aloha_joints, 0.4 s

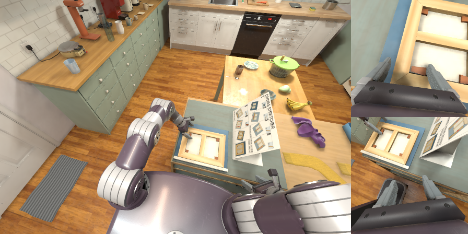R joints 70 21 46 127 102 35 -25, 238 -303 214, 50 27 -82, 49 -87 1, 66. L joints -4 82 13 59 68 37 35, 540 25 50, 9 -57 -82, -100 -4 -9, 94. Torso joints 887. Base. Camera 14 15 934, 57 14 -81, 23 -97 0
[-0.078, 1.434, 0.230, 1.037, 1.195, 0.648, 0.603, 1.00, 1.215, 0.360, 0.805, 2.215, 1.774, 0.613, -0.442, 0.70, 0.887, 0.000, 0.000, 0.000]

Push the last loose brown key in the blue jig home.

[-0.080, 1.590, 0.078, 0.895, 0.931, 0.789, 0.877, 1.00, 1.217, 0.360, 0.805, 2.215, 1.773, 0.613, -0.443, 0.70, 0.887, 0.000, 0.000, 0.000]
